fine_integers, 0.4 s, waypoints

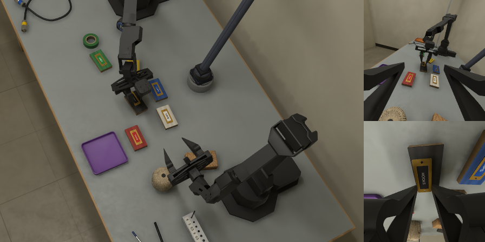R 273 -3 49, -3 36 -93, -100 -8 0, 23. L 277 282 208, 6 -98 -17, -98 -9 17, 66. Camera 692 787 1603, -30 -36 -88, -88 46 11
27272,-337,4900,-21096,19403,3954,2316,27692,28165,20849,14592,-11559,10532,6600

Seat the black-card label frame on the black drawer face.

26741,-58,3900,-21308,19265,3966,2067,27673,28153,20853,14593,-11553,10570,6600
